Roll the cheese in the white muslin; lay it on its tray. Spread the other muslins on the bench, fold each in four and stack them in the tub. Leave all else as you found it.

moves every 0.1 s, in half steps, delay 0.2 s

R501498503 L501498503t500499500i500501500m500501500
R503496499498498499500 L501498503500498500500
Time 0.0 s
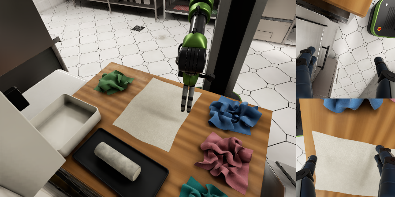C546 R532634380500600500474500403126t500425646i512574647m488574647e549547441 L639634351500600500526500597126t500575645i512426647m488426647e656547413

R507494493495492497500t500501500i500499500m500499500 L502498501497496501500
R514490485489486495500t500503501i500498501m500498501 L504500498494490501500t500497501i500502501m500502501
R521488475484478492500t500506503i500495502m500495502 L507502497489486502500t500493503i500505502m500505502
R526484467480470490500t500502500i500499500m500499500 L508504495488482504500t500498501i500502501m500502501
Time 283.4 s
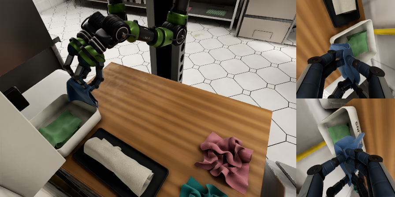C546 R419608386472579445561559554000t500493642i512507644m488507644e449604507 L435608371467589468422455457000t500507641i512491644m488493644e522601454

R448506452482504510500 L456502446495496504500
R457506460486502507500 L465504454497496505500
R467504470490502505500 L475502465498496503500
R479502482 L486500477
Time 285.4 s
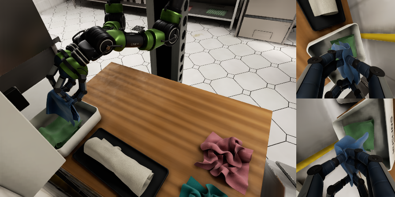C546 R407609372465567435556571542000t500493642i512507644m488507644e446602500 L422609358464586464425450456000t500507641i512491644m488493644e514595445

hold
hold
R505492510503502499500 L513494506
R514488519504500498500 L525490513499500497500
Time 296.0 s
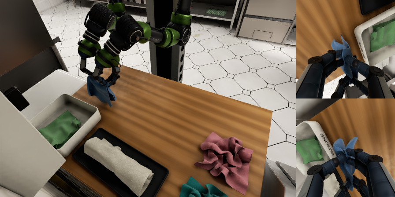C546 R433615400489598486574517565000t500493642i512508644m488507644e451600497 L449615385471596496417473452000t500507642i512490645m488493644e529603457

hold
hold
hold
hold
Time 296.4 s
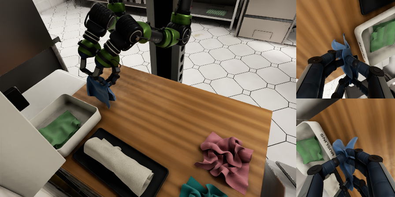C546 R433615400489598486574517565000t500493642i512508644m488507644e451600497 L449615385471596496417473452000t500507642i512490645m488493644e529603457

hold
hold
hold
hold
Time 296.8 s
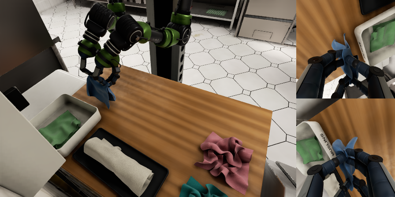C546 R433615400489598486574517565000t500493642i512508644m488507644e451600497 L449615385471596496417473452000t500507642i512490645m488493644e529603457

hold
hold
hold
R490502501502500501500 L498500496
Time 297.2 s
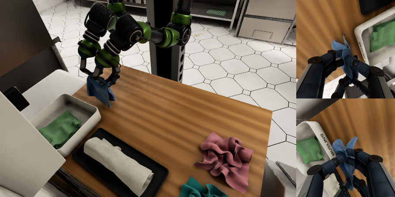C546 R433615400489598486574517565000t500493642i512508644m488507644e451600497 L449615385471596496417473452000t500507642i512490645m488493644e529603457

R484506495 L492504490
R475512487 L483510482
R468516479503500502500 L476514475499500502500
R460520474 L470516469
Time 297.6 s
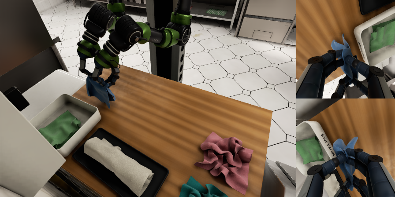C546 R432615399489598486574517565000t500493642i512508644m488507644e450600497 L448616385471596496417473452000t500507642i512490645m488493644e529603457

R456520469503498502500 L466518464498500503500
R452520467 L463518462
R452520467 L462516459
R452518464502500501500 L460514458
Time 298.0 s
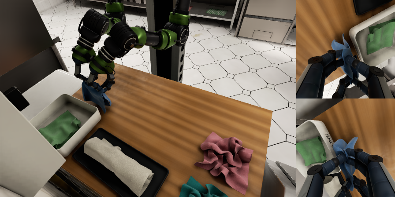C546 R427618394489599488573516566000t500493642i512508644m488507644e449599494 L443619380470595496417472452000t500507642i512490645m488493644e526602454

R452516464 L462512456
R451514461 L462510456
R451512461 L461508454
R451510461 L461506454
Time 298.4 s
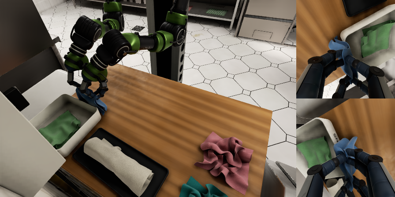C546 R421621388489599488573516567000t500493642i512508644m488507644e447597489 L436622374470595496417471452000t500507642i512490645m488493644e522599449

R453510463 L461506454
R453510463 L463506455
R453512463 L463508455
R451512461 L464508453497498501500
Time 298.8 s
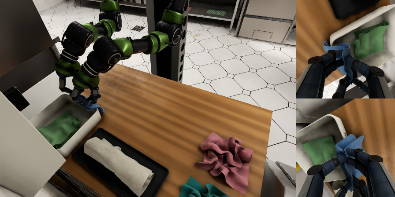C546 R414623381489599489573516567000t500493642i512508644m488507644e444593483 L429624367470595496417472452000t500507642i512490645m488493644e516595443

R453514463 L464510453
R453516463 L464512453
R453518463 L463514455
R454522464 L464516456
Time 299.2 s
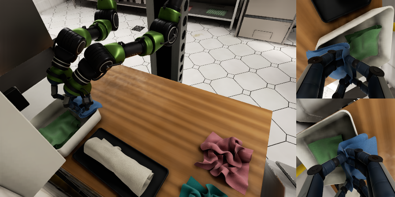C546 R408625374489599489573516567000t500493642i512508644m488507644e441589478 L423626360470595496417471452000t500507642i512490645m488493644e511590437

R454524464 L466520457
R458526469501502503500 L469522459499500502500
R462528473 L473524464
R470524481502502504500 L481522471501500503500
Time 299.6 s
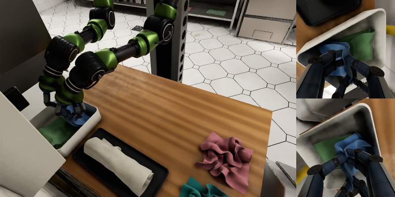C546 R401629368489599489573516567000t500493642i512508644m488507644e438584472 L417629353470595495417471452000t500507642i512490645m488493644e506584431

R475520487 L488518478
hold
R488506500 L501502491
R492502505501500503500
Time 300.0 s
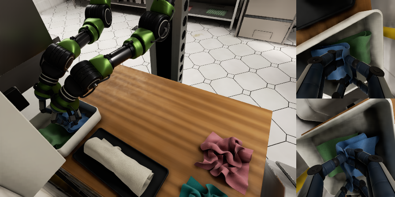C546 R397633363488599489573516567000t500493642i512508644m488507644e436579467 L413633349469595496417471452000t500507642i512490645m488493644e501578426

hold
hold
hold
R492502505 L505498496499500502500
R492506502501502503500 L503500492
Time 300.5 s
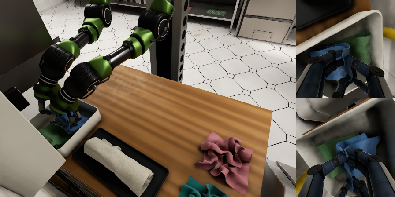C546 R397633363487599489572517567000t500493642i512508644m488507644e435579466 L412634349468595496417471452000t500507642i512490645m488493644e501577425

R488508500 L499504490
R486512496502504504500 L497508486501498503500
R483514494 L495510485
R481516493502504504500 L495512482502498504500
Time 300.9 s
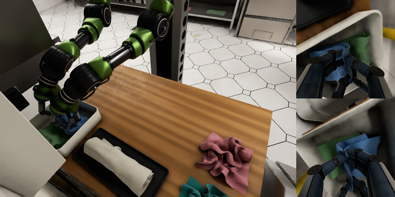C546 R396634362487599489573517567000t500493642i512508644m488507644e435578465 L412635348468595496417470452000t500507642i512490645m488493644e500576424

R483516494502502504500 L495512482
R483514494502502504500 L495510482502498504500
R485512497502502504500 L497508486
R487508499t500516491i500487494m500487494 L499504490t500483491i500515493m500514493
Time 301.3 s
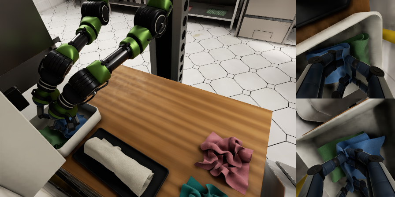C546 R394637360485598490573518566000t500493642i512508644m488507644e434574462 L410637346466594497418469451000t500507642i512490645m488493644e498571421

R489504502t500513493i500489495m500489495 L503498492t500486493i500513494m500511494
R491502503t500512494i500490496m500490496 L504496493t500487494i500512495m500510495
R491500503t500508497i500493498m500494498 L505494496t500492497i500508497m500507497
R491498503t500498501i500502501m500503501 L505492496t500502501i500499500m500498500
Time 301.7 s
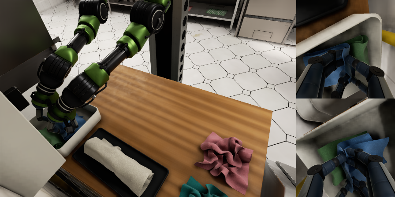C546 R393638359485598491573518566000t500493642i512508644m488507644e434571459 L408639344465594498419469450000t500507642i512490645m488493645e495565418

Rt500491503i500508502m500509502 L505492496t500509503i500494501m500492501
R493496503t500489503i500509501m500510502 L505492496t500511503i500492501m500490502
R498492499t500488503i500509501m500511502 L503492499t500511503i500491502m500490502
R499490497t500494501m500506501 L502488501t500506501i500495501
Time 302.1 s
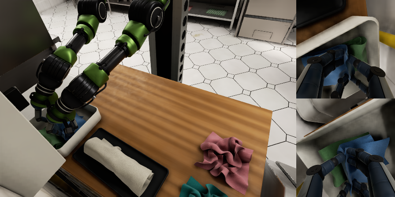C546 R392639359484598491573518566007t500488644i512512646m488512645e433570459 L408639343465594497419469450008t500513644i512487646m488488645e495562416

R499486497t500495500i500505500m500505500 L502484501t500505500i500495500m500495500
R499482497t500497500i500504500m500504500 L504480500m500496500
R503470499497500501500 L506468502496500500500i500497500
R508458503496500500500t500498500i500502500 L512456503492500497500t500502500i500498500m500498500
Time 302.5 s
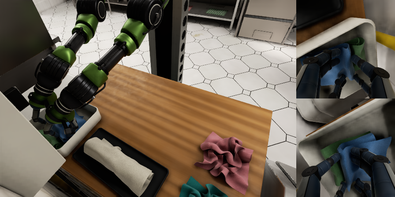C546 R392638358484598491573518566025t500478646i512520646m488520646e433568458 L408638342465594497419469450025t500522645i512480647m488480647e494560415

R521442509494498498500 L525440509491500496500
R533428519492496497500 L540426516490500494500
R552430538494494498500 L561428534493500493500
R567440559497492498500 L580438554495500492500
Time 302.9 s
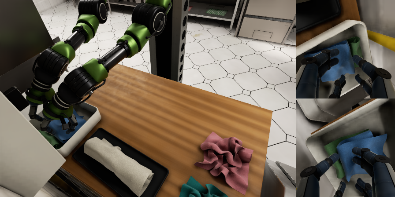C546 R393631357484598489573519565029t500476646i512523646m488522646e433571459 L410631342467594494418468452029t500524645i512477647m488477647e497567419

R581460571499492497500 L593458567500500493500
R587474575501490498500 L602472570501500491500
R593488569502490497500 L608486565504498491500
R598494563505490496500 L613492558505498489500
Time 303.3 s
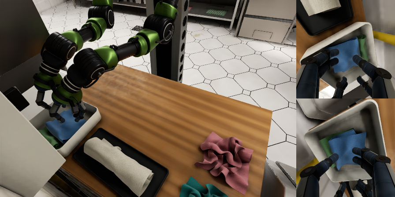C546 R403622366486598486571520568030t500476646i512523646m488522646e438582469 L421622349470595492417470453030t500524645i512477647m488477647e506582428

R600498555507490493500 L617498551508496488500
R605500548508490491500 L618498545509494487500
R605500544508490491500 L622500540509492487500
R608500539508490491500 L622498536509490487500
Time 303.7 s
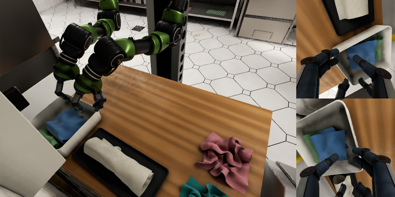C546 R418621375489599487567517572030t500476646i512523646m488522646e444590478 L439621359475597493417476451030t500524645i512477647m488477647e516593438

R610500535506488490500 L623502531509490487500
R612504529508488488500 L622504528509488487500
R614510523508488488500 L624510522509486487500
R612516517506488490500 L623516519509484487500
